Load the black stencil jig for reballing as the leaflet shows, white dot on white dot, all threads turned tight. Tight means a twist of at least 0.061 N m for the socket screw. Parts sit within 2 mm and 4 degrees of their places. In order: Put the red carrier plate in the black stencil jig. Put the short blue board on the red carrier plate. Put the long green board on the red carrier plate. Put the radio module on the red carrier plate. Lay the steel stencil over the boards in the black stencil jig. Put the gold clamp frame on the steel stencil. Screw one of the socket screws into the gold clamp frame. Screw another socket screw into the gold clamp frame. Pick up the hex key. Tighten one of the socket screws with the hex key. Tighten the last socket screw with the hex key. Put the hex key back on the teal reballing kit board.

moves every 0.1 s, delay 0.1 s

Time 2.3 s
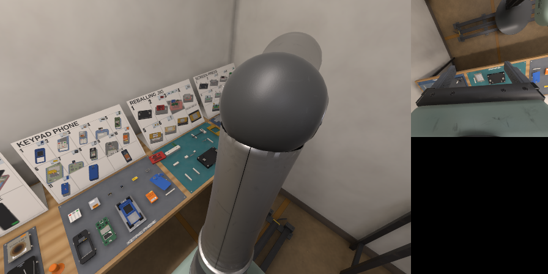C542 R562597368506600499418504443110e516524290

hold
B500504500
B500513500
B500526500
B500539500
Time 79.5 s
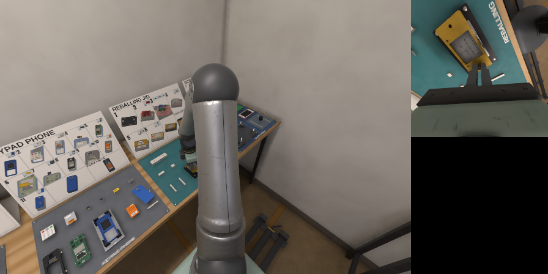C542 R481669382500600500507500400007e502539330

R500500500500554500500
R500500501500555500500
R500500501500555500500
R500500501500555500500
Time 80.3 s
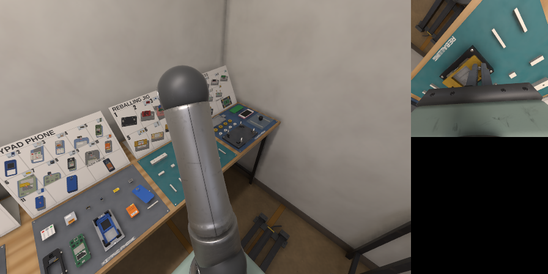C542 R481669382500600500400500506007e487539326

R500500501500554499500
R500500501500555499500
R500500501500555500500
R500500501501555500500
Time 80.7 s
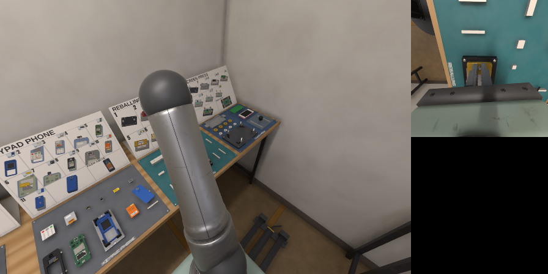C542 R481669382500600499439500579007e479541324

R500500501501555500500
R500500501500555500500
R500500501500555500500
R500500501500555499500e475509494
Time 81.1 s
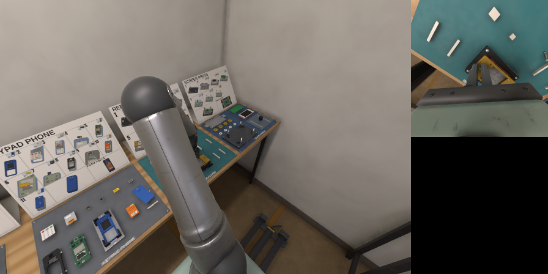C542 R481669382499600500519501598007e470543322

R501499501500555499500
R501499501501555499500
R500499501501551500500
R500499501500531500500
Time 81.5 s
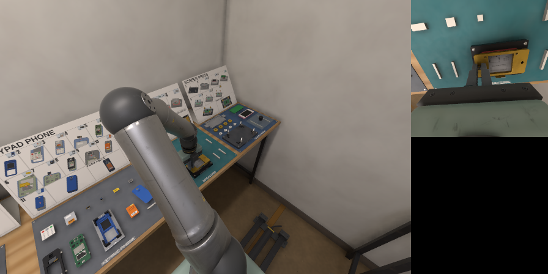C542 R481669382500600500585500552007e460548320

R500499501500510500500
hold
hold
R500499500500476500510
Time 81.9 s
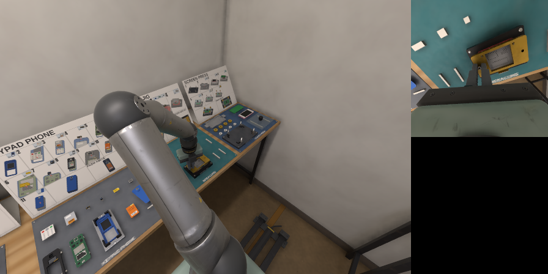C542 R481669383500600500590500544007e459549320

R500499500501452500506
R501500500500444500500
R500500500500444500500
R500500500500445500500
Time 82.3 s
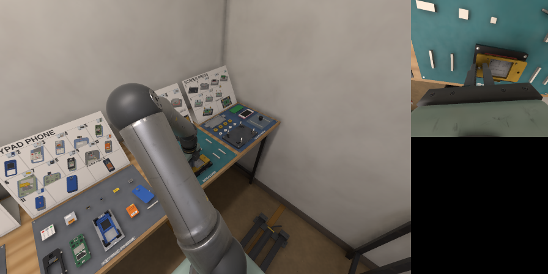C542 R481669383500600500532500595013e468544322

R500500499500445500500
R500500500500445500500
R500500500500445500500
R500500500500445500500
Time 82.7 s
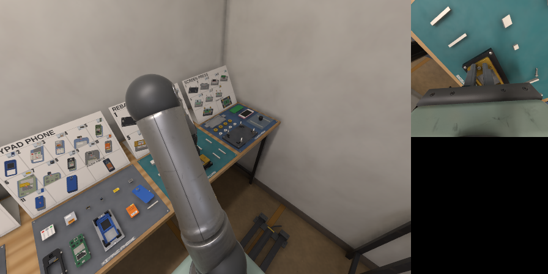C542 R481669383500600500450500587013e477541324

R500500500500445500500
R500500500499445500500
R500500500499445500500
R500500500500446500500
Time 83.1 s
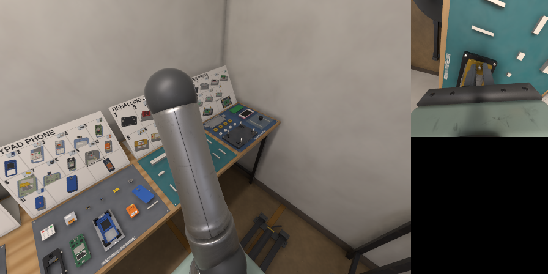C542 R481669383500600500402500519013e485540326

R500500500500446500500
R500500500500445500500
R500500500500445500500
R500500499500445500500
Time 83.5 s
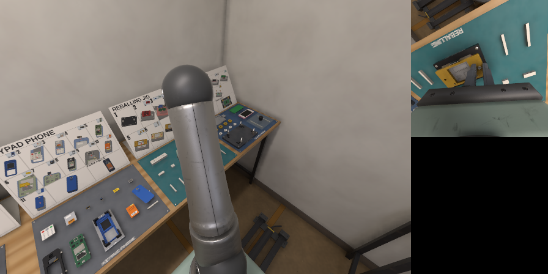C542 R481669383500600500421500439013e493539328

R500500500500445500500
R500500500500445500500
R500500500499445500500
R500500500499445500500
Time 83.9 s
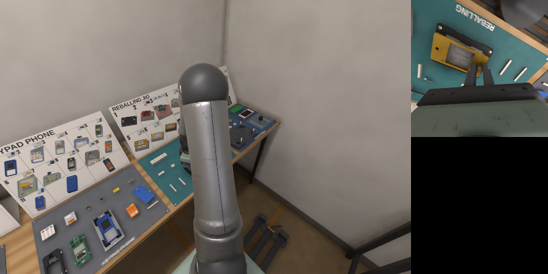C542 R481669383500600500495500400013e500539330

R500500500500446500500
R500500500500446501500
R500500500500445501500
R501500500500445500500
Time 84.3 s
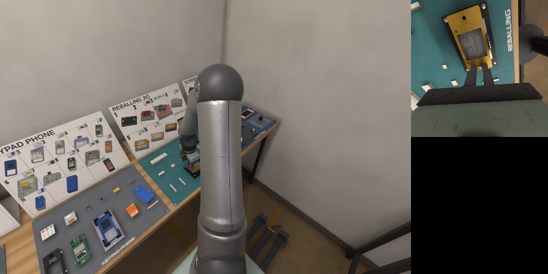C542 R481669383500600500571500430013e508540332

R500500499500445500500
R500500500500445500500
R500500500500449500500
R500500500500469500500
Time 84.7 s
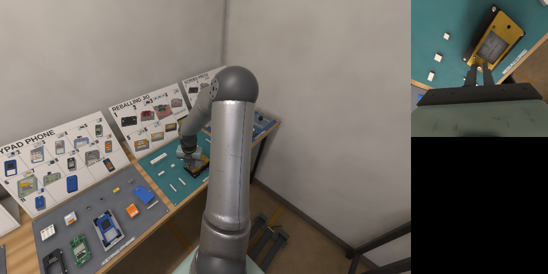C542 R481669382501600500600499505013e516542334

R500500500500490501500
hold
hold
hold
hold
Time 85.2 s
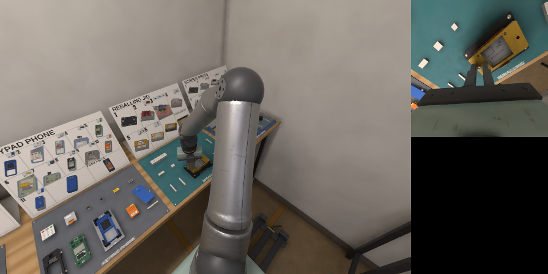C542 R481669382500600500599500514013e517542334

R500500500500524500487
R500500500500547500500
R500500500500554499500
R500500500500555499500
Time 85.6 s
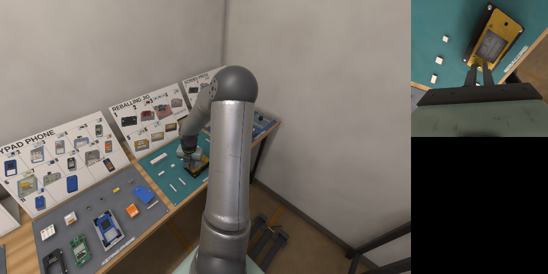C542 R481669382500600500591500459013e511541333

R500500501500555500500
R500500500500555500500
R500500500500555500500
R500500500500555500500
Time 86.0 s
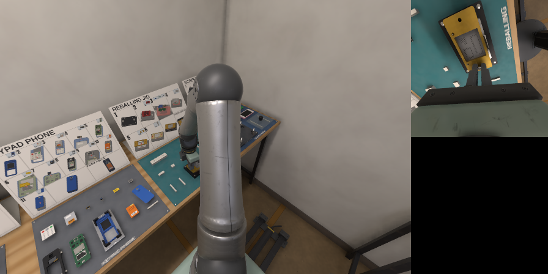C542 R481669382500600500529500404007e504539330

R500499500500555499500
R500499500500555499500
R500499501500555500500
R500499501500555500500
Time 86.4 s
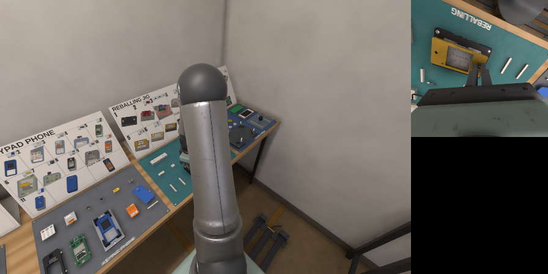C542 R481669382500600500446500416007e496539329

R500499501500555500500
R500499501500555500500
R500499501500554500500
R500499501501554500500
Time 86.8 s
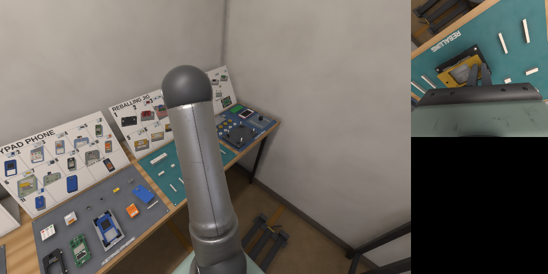C542 R481669382500600499401500485007e489539327

R500499501501555500500
R500499501500555500500
R500499501500555500500
R500499501500555499500
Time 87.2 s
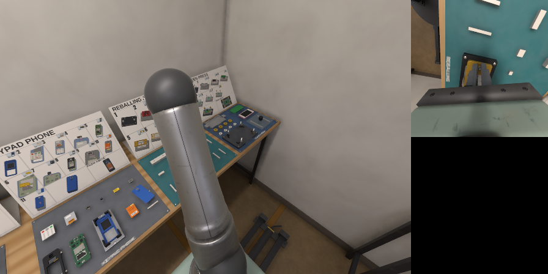C542 R481669382499600500424500564007e481540325

R500499501500555499500
R500499501501555500500
R500499501501555500500
R500499501500555500500
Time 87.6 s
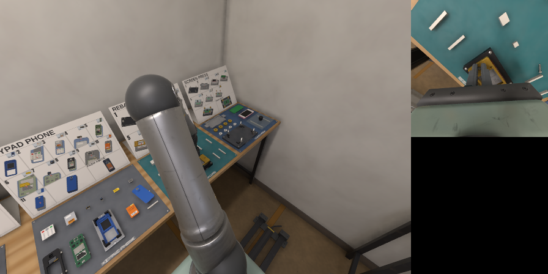C542 R481669382500600500498500600007e472543323

R500499501500555500500
R500499501500555499500e475510494
R500499501500554499500
R500499501501550500500
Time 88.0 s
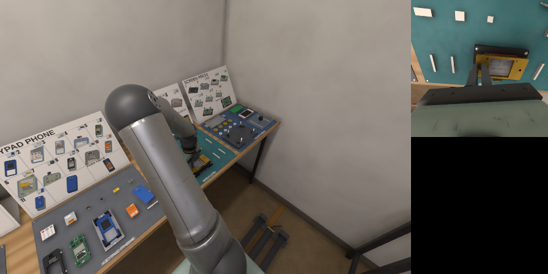C542 R481669382500600499574500567007e462547321

R500499501501531500500
R500499501500511500500
hold
hold
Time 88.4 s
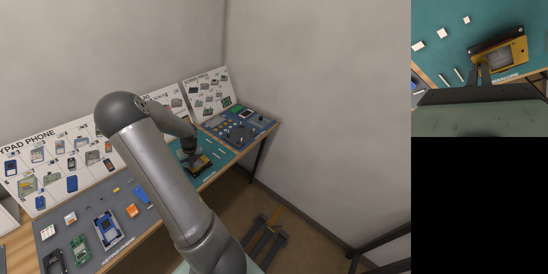C542 R481669383500600500590501543007e459549320

R500499500501475500510
R500499500501452500506
R501500500500444500500
R500501500500444500500
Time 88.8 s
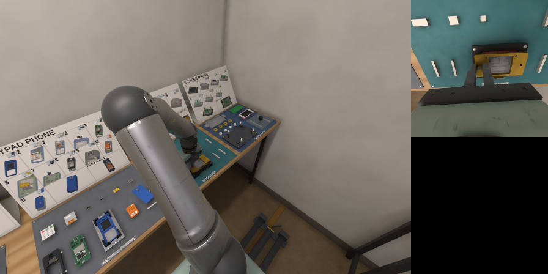C542 R481669383500600500552500586013e466545321

R500500500500445500500
R501500499500445500500
R500500500500445500500
R500500500500445500500
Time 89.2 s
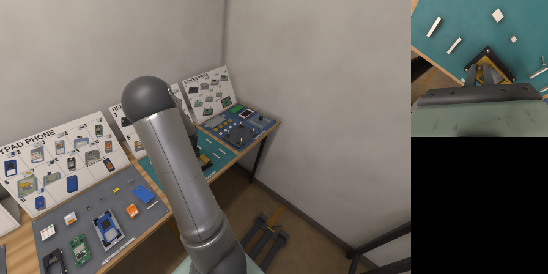C542 R481669383500600500469500595013e475542323

R500499500500445500500
R500500500500445500500
R500500500500445500500
R500500500500445500500
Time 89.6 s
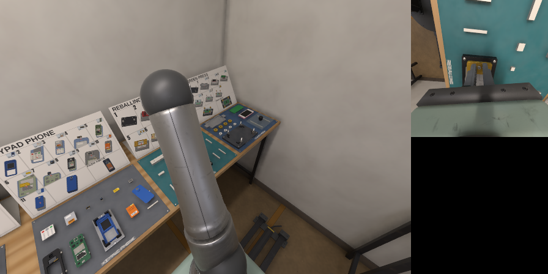C542 R481669383500600500408500539013e483540325

R500500499500445500500
R500500500500445500500
R500500500500445500500
R500500500500446500500
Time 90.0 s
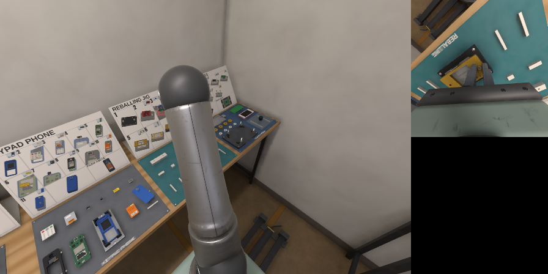C542 R481669383500600500410500456013e491539327

R500500500500446500500
R500500500500445500500
R500500500500445500500
R500500500500445500500
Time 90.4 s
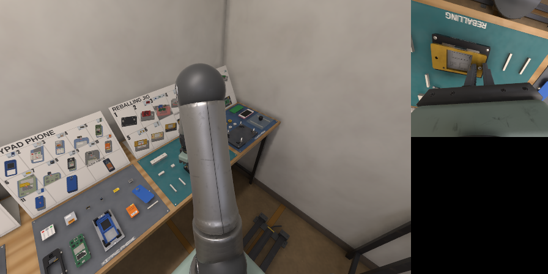C542 R481669383500600500473500404013e499539329

R500500500500445500500
R500500500500445500500
R500500500500445500500
R500500500500446500500
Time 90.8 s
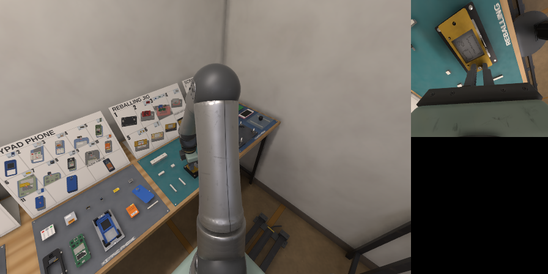C542 R481669383500600500555500417013e506540331

R500500500500446500500
R500500500500445500500
R500500500500445500500
R500500500500449501500
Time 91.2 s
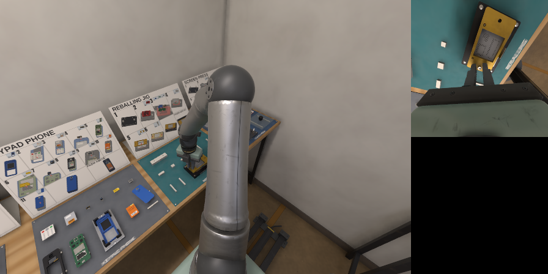C542 R481669383501600500599499486013e514542333

R500500500500469501500
R500500500500490500500
hold
hold
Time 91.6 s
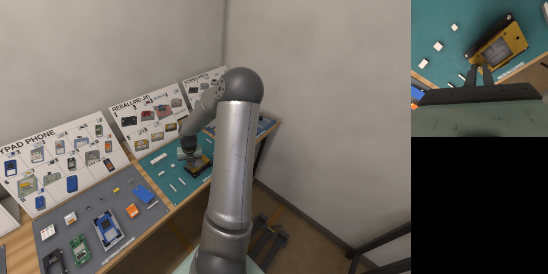C542 R481669383500600500599500514013e517543334

R500500500500524500487
R500500500500547500500
R500500500500554500500
R500500500500555500500
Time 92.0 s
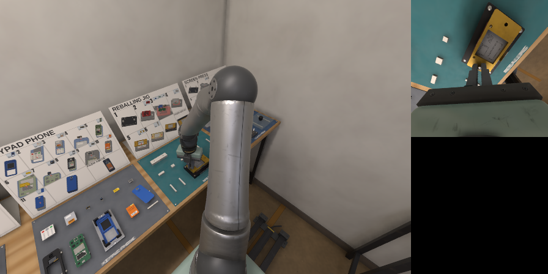C542 R481669383500600500591500459007e512541333

R500500500500555500500
R500500500500555500500
R500500500500555499500
R500500500500555499500
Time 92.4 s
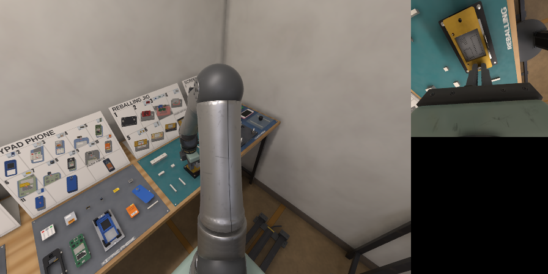C542 R481669383500600500528500404007e504540331

R499500500500555500500
R499500500500555500500
R499500501500555500500
R500500501500554500500
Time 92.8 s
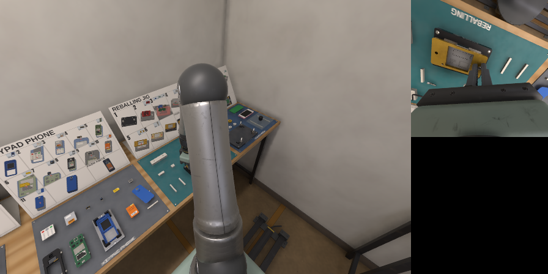C542 R481669382500600500446500416007e496539329

R500500501500554500500
R500500501500555500500
R500499501501555500500
R500499501501555499500
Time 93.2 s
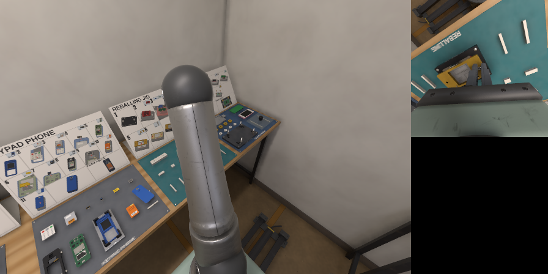C542 R481669382500600500401500484007e489539327

R500499501500555500500
R500499501500555500500
R500499501500555500500
R501499501500555500500
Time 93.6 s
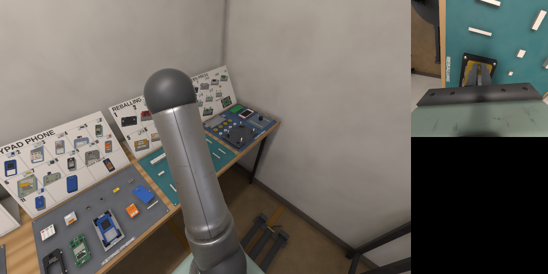C542 R481669382500600500423500564007e481540325

R501499501500555500500
R501499501500555499500
R501499501500555499500
R501499501501555499500e476508494
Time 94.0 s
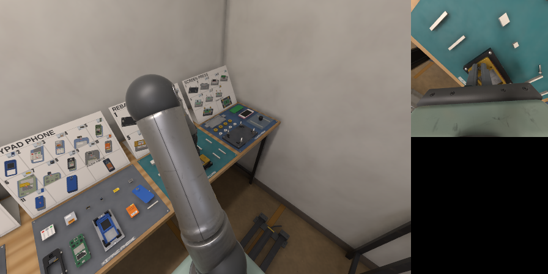C542 R481669382499600499498501600007e473543323

R501499501501555499500
R501499500500555499500
R501499500500555500500
R501499500500551500500
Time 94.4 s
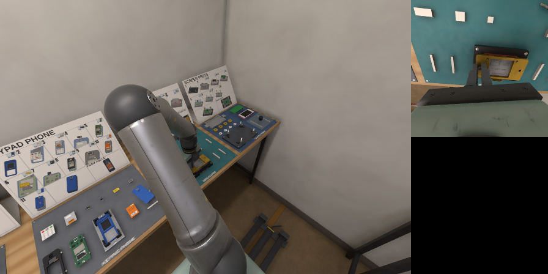C542 R481669382499600500574501567007e462547321

R501499500500531499500
R501499500500510499500
hold
R501499500500500500500
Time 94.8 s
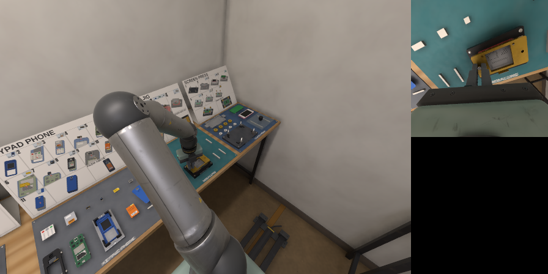C542 R481669383500600500590500544007e459549320

R501499500500496500510
R501499500500477500506
R500500499500457500500
R500500500500448500500
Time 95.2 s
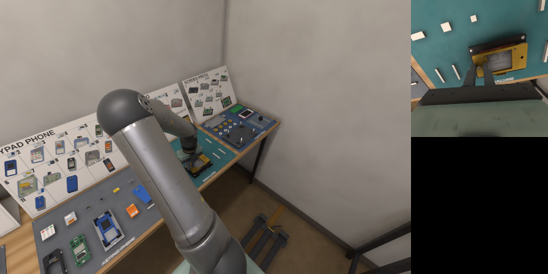C542 R481669383500600500570500572013e463547321

R500500500500447500500
R500500500500447500500
R500500499500447500500
R500500500500447500500
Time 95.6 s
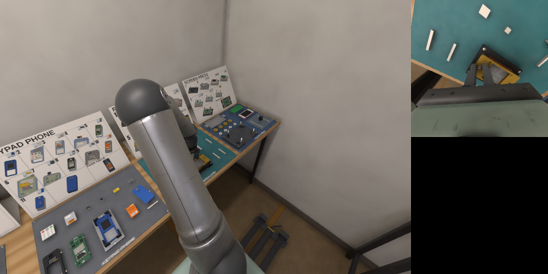C542 R481669383500600500495500600013e472543323

R500500500500447500500
R499500500500447500500
R500500500500447500500
R500500500499447500500
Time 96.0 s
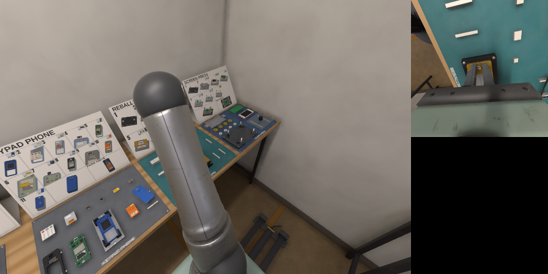C542 R481669383500600501423500564013e480540325

R500499500499447500500
R500500500500447500500
R500500500500448500500
R500500500500448500500
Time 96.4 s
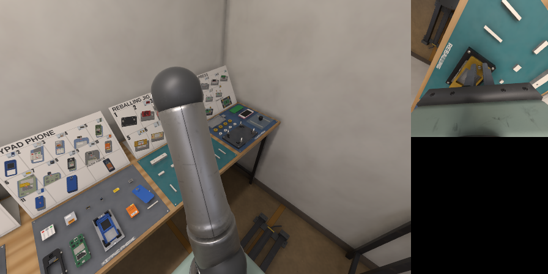C542 R481669383500600500401500487013e488539326

R500500500500447500500
R500500500500447500500
R500500500500447500500
R500500500500447500500
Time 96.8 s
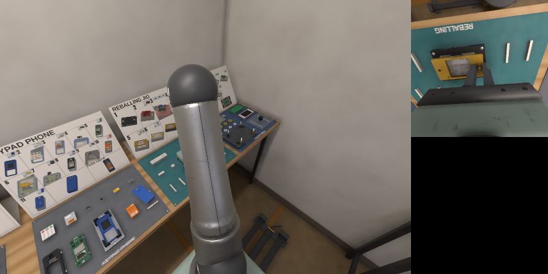C542 R481669383500600500442500418013e495539328

R500500500499448500500
R500500500499447500500
R500500500500451500500
R500500500500470500500
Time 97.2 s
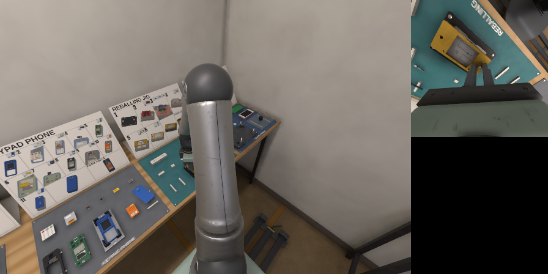C542 R481669383500600500518500402013e502539330

R500500500500490500500
hold
hold
R500500500500523500487
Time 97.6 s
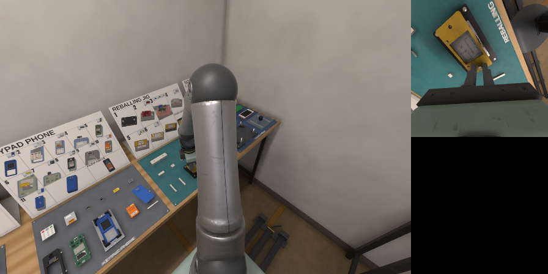C542 R481669383500600500526500404013e503540330

R500500500500545500500
R499500500501552500500
R499500501501553500500
R499500501500553500500
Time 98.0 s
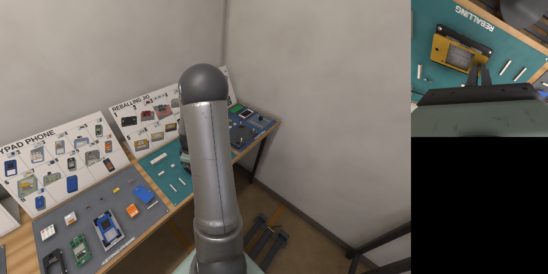C542 R481669382500600500454500411007e496539329

R500500501500552500500
R500500501501552500500
R500500501501552500500
R500500501500552500500
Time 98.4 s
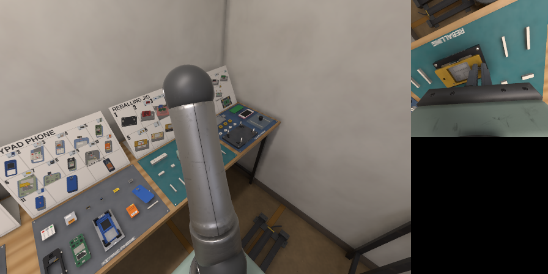C542 R481669382500600500404500471007e489539327

R500500501500553500500
R500500501501553500500
R500500501501552500500
R501500501500552500500
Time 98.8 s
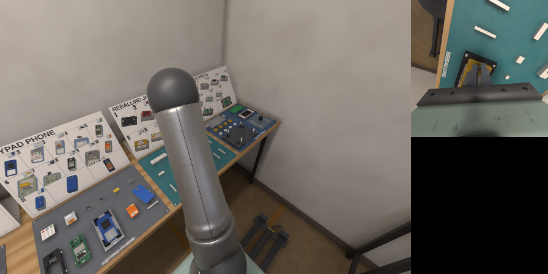C542 R481669382500600500413500550007e482540325

R501500501500552500500
R501500501500552499500
R501500501500552499500
R501500501500552500500
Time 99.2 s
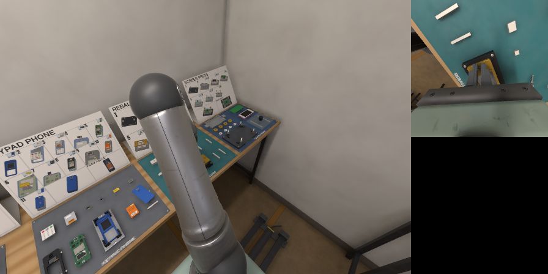C542 R481669382500600500476500597007e474542323

R501500501500552500500
R501500501500552499500
R501499500500549499500
R501499500501530499500
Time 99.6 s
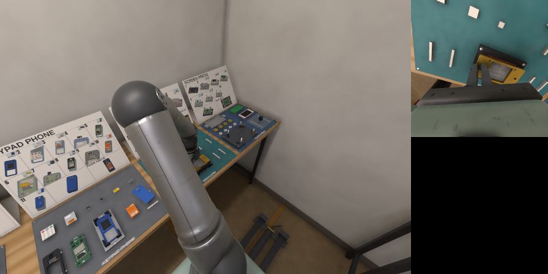C542 R481669382499600500552501585007e466545321

hold
R501499500500501500500
hold
R501499500500504500500
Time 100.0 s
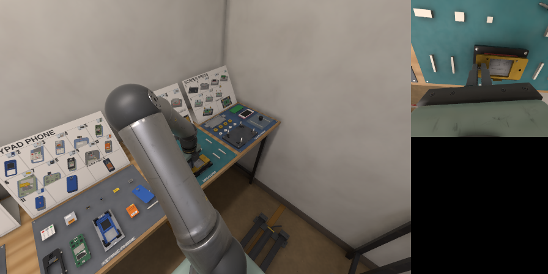C542 R481669382500600500559500581007e465546321

R501500500500525500500
R501499500500543500500
R501499500500531499500
R500500500500511499500
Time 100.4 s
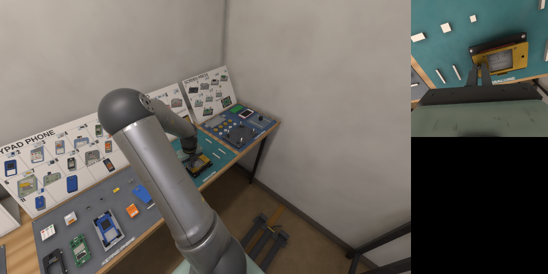C542 R481669382500600500587500549007e460548320

hold
hold
R500500501500500500510
R500500501500500500506
